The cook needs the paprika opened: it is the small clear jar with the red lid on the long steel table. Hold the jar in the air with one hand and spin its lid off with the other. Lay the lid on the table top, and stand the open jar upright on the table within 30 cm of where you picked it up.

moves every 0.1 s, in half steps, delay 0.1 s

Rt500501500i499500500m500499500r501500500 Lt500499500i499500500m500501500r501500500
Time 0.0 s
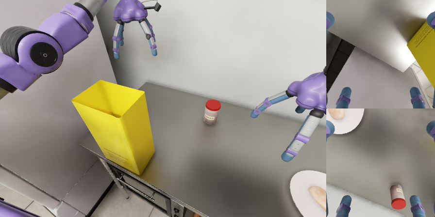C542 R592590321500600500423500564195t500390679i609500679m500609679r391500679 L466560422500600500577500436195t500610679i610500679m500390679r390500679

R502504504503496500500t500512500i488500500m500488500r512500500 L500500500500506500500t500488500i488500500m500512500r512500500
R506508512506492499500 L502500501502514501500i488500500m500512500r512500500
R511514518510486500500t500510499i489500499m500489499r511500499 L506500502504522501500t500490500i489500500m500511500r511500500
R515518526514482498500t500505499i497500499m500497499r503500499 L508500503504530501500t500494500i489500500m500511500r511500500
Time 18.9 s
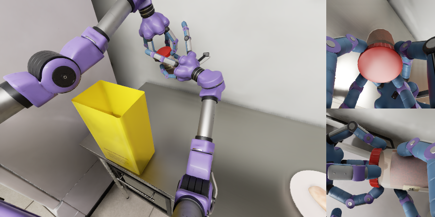C542 R501574427437486576458589481185t500352655i556495679m496557679r361500661 L496571430530594518524474594070t500546678i546501678m500456678r457500677

L501500498469406484500i472498489m500525490r524502490
L500500497470408483500
L500498497469408481500
L500500497468406483500i474500490m502525490r526501490
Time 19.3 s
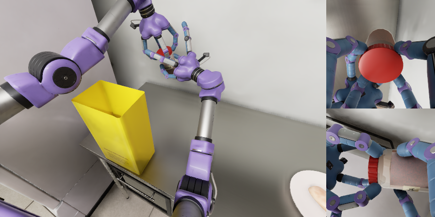C542 R501574427437486576458589481185t500352655i556495679m496557679r361500661 L496571430530594519464493593070t500546678i545500678m498456678r455501678

L500498497468408483500
L500500497468408483500
L500500497468408483500
L500500497469408484500
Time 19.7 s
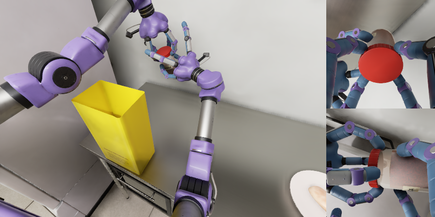C542 R501574427437486577458589481185t500352655i556495679m495557679r361500661 L496571431530594518415518549070t500546678i545500678m499456678r455500678

L501500496469408484500
L501500496469408481500
L500500497469408481500m503525490
L500500497468408483500
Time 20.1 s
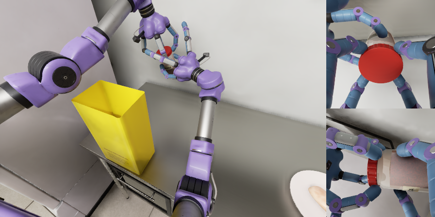C542 R501574427437486577458589481185t500352655i556495679m495557679r361500661 L496571431530594519407533481070t500546678i545500678m499456678r455500678

L501498496468408483500
L501498496469408481500
L501500496469408481500
L502500497468410483500
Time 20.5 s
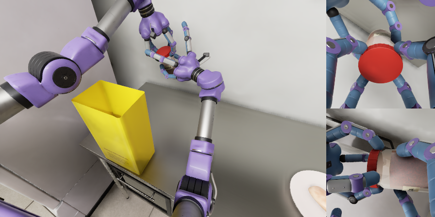C542 R501574427437486577458589481185t500352655i555495679m495557679r361500661 L496571431530594519453531417070t500546678i545500678m499456678r456500678

L502498497468410483500
L501498496469408481500
L501498496470408483500
L502500497470408483500i473500489r525503490
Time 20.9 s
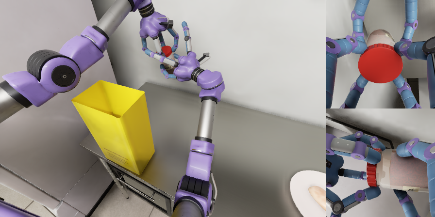C542 R501574427437486577458589481185t500352655i555495679m495557679r361500661 L496571430529594518510516402070t500545678i546500678m500455678r456500678

L502498497469408481500
L501498498469408481500
L501498498469408481500
L500498497470408483500
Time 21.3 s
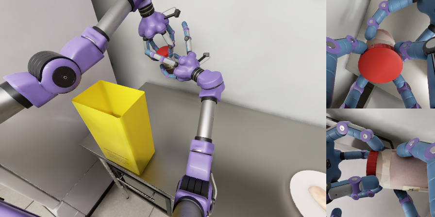C542 R501574427437486577458589482185t500352655i556495679m496557679r361500661 L496571430529594518570492429070t500546678i546500678m500456678r456500678

L500500497472418484500
L501500498480436487500
L500498500486458492500
L498492499492480497500
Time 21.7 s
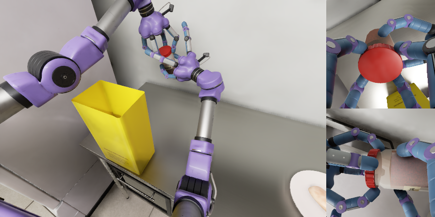C542 R501574427438486577458589482185t500352655i556495679m496557679r361500661 L496571430530594518595472487070t500546678i546500678m500456678r456500678

L497490498
hold
hold
hold
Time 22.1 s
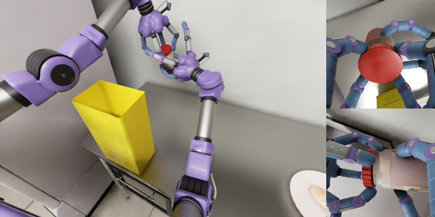C542 R501574427438486577457589482185t500352655i556495679m496557679r361500661 L496569430530594517595471492070t500546678i546500678m500456678r456500678

hold
R502506501 L497490498
R505516504 L491484498t500480492i472500489m503525490r524504491
R508522503 L478480503498504499500
R508524503 L461488508492508497500
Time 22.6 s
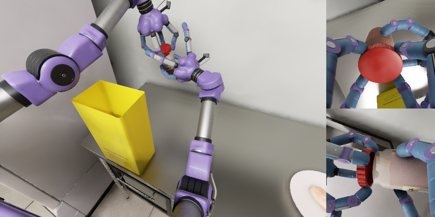C542 R501576427438486577458589482185t500352655i556495679m496557679r361500661 L495567429530594517595471492070t500546678i546500678m500456678r456500678

R509530504499500502500 L438510523488514493500
R509536502 L422536536484518491500
R510544500496500505500 L415556543484518488500
R509550494497502508500 L415562543487514488500
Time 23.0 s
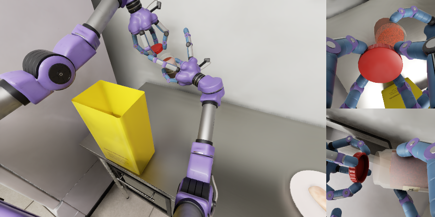C542 R503583428438486577457588481185t500352655i556495679m496557679r361500661 L481571435536593506592465484070t500546678i546500678m500456678r456500678

R510554490496502509500 L415570539490512490500
R510556487494502511500 L419574534495508494500
R510556487493502512500 L427580527498504496500
R510556487493502512500 L430584520500502500500
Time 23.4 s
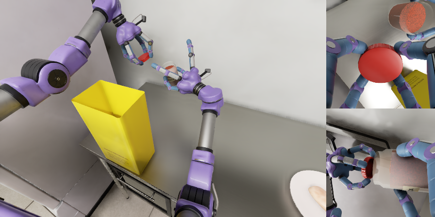C542 R506595426440485578450584478185t500352655i556495679m496557679r361500661 L464585442542591498588458479070t500546678i546500678m500456678r456500678

R510556487494500511500 L434590515501502506500
R508558486494500511500 L440594507500500510500
R510558487494502511500 L443596499502498514500
R508558489493502510500 L446596492504498515500
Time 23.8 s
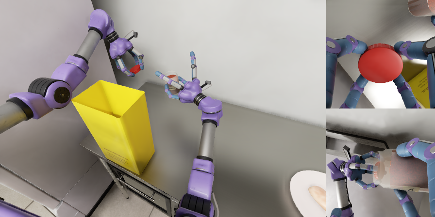C542 R507605424441484579444579475185t500352655i556495679m496557679r361500661 L452602444540592498589461479070t500546678i546500678m500456678r456500678

R508556489493500510500 L450598487504496518500
R507556488494500511500 L453598482503496520500
R508556489496502509500 L455598476502496521500
R507556490494502508500 L456598472500498523500
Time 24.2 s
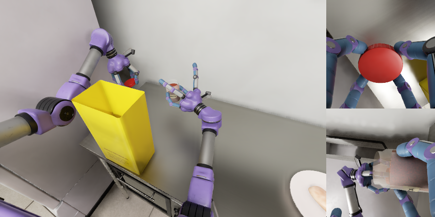C542 R510619421443483581438573471185t500352655i556495679m496557679r361500661 L440625441527596502595474480070t500546678i546500678m500456678r456500678

R505550494495502506500 L460598467499498524500
R504546495496500505500 L463596467499498524500
R502542494498500506500 L467590467499500522500
R502538494 L472584471498500519500
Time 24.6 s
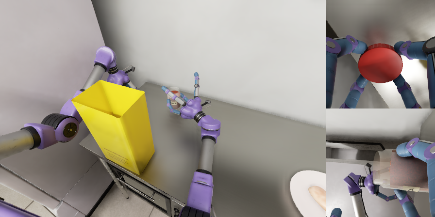C542 R511629420444484582434569469185t500352655i556495679m496557679r361500661 L431645434511599501598490482070t500546678i546500678m500456678r456500678

R502532497498500503500 L480572477498502516500
R501528498 L485560484499502512500
R501522498 L492542491
R498518499 L495530494500500503500
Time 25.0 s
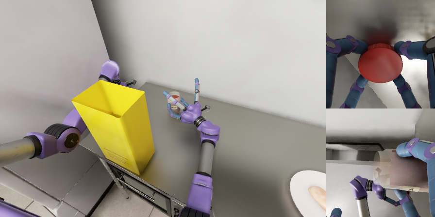C542 R511635419445483582433567469185t500352655i556495679m496557679r361500661 L427658430502600500598498481070t500546678i546500678m500456678r456500678

R500514500 L498514499
R500510500
R502506501
hold
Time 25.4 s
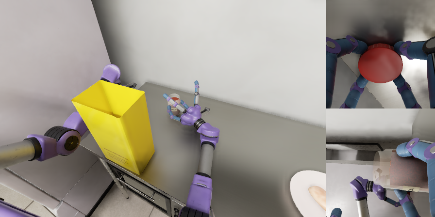C542 R511639419445483582433567469185t500352655i556495679m496557679r361500661 L426662430500600500598500481070t500545678i546500678m500456678r456500678

hold
Lm504525491
hold
L500500500
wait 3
Rt500539522i499505500m504499500r539500517 Lt500487496i483500494m503515495r515503495
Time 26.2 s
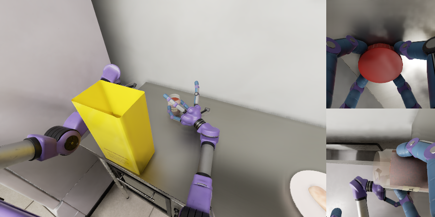C542 R511639419445484582433567468185t500352655i556495679m496557679r361500661 L426662430500600500598500481070t500545678i546500678m500455678r456500678

Rt500550524r541500518 Lt500498499i497500499m500503499r503500499
Rr536500513 Lt500502500i502500500m500498500r498500500
Rt500522504i498504499m504498499r521500503 Lt500504500i503500500m500497500r496500500
Rt500513501i513504501m504513501r512500501 Lt500507500i507500500m500492500r492500500
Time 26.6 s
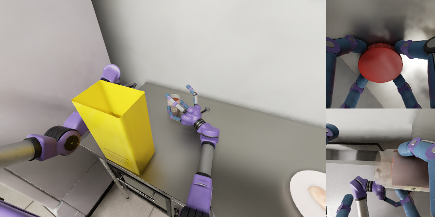C542 R511639419445483582433567468138t500403679i559497679m497561679r404500679 L426662430500600500598500481075t500548678i548500678m500453678r453500678

Rt500508500i539504498m504536498r506500500 Lt500513500i513500500m500485500r486500500
Ri543504496m504540496 Li512500501m500484501r489500501
Ri523501497m501521497 Lt500505500i509500501m500486501r492500501
Ri501500499m500502499 Li506500500m501491500r495500501
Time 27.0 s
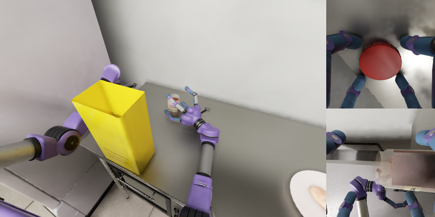C542 R511639419445483582433567469166t500411679i597501677m501597677r410500679 L426661430500600500598500481102t500560679i560500679m500438679r442500678

Ri493499501m499494501 Li504500500m501494500
Rm499495501 Lm501498500r496500500
Li498500500m500504500
Ri498500501m500498501 Lm500506500
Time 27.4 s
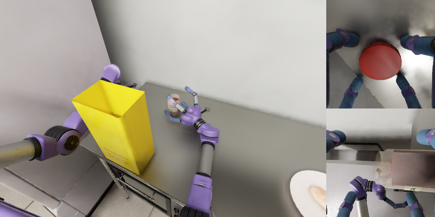C542 R511639419445483582433567469161t500411679i591500678m500591678r410500679 L426661430500600500598500481107t500560679i563500679m501434678r439500679

Li497500500m499507500r499500500
Li497500500m499506500r499500501
Lr500500501
Lm500503500
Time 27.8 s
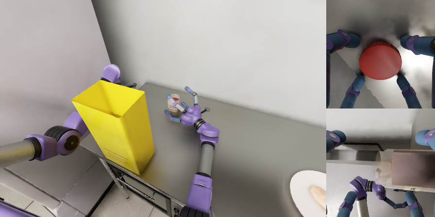C542 R511639419445483582433567469159t500411679i590500679m500590679r410500679 L426661430500600500598500481099t500560679i560500679m500441679r438500679

Lm500500501r500500501
Lm500499500r501501501
hold
L500500500m500498500
L500490500r501501500
L500476500r501501500
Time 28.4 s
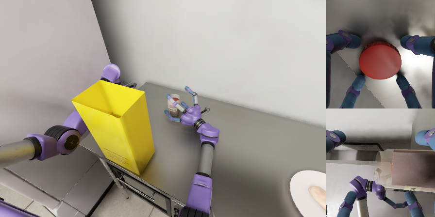C542 R511639419445483582433567469159t500411679i589500679m500590679r410500679 L426661429500600500598500481100t500560679i560500679m500440679r439500680

L500460500r501500499
R502500494 L502450501
R513498480 L502448501
R525494461 L500452500
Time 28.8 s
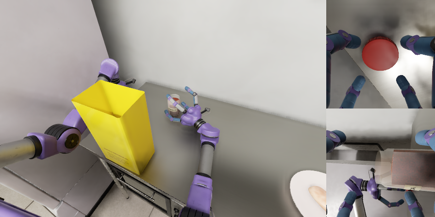C542 R512639417445483582433567468159t500411679i589500679m500590679r410500679 L426651430501600501598500481100t500560679i560500679m500440679r440501679

R538486443 L500458500
R542478434 L500468500
R541468436
R534464445 L500498500
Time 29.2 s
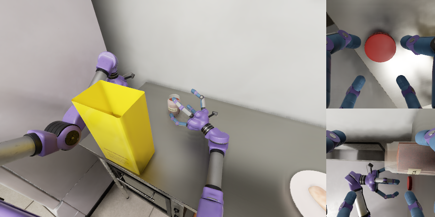C542 R521634405445484582433567468159t500411679i589500679m500590679r410500679 L426645429501600501598499481100t500560679i560500679m500440679r440501679

R527466458
R520474470
R509486484
hold
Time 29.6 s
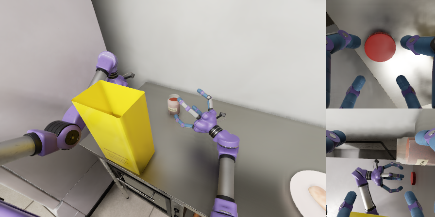C542 R525629398445484582433567468159t500411679i589500679m500590679r410500679 L426645429500600500598500481100t500560679i560500679m500440679r440501679

hold
hold
hold
hold
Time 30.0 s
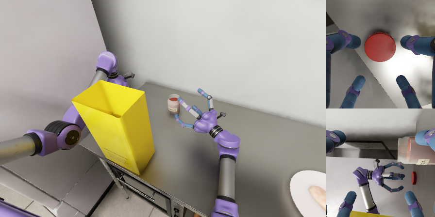C542 R525629398445483582433567468159t500411679i589500679m500590679r410500679 L426645429500600500598500481100t500560679i560500679m500440679r440501679

hold
hold
hold
hold
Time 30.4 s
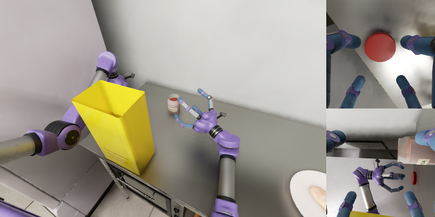C542 R525629398445483582433567469159t500411679i589500679m500590679r410500679 L426645430500600500598500481100t500560679i560500679m500440679r440501679

hold
hold
hold
hold
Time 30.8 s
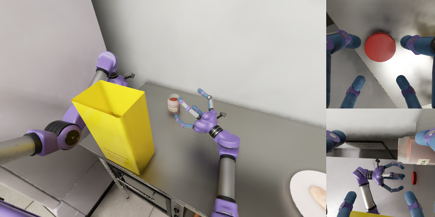C542 R525629398445483582433567469159t500411679i589500679m500590679r410500679 L426645429500600500598500481100t500560679i560500679m500440679r440501679

done
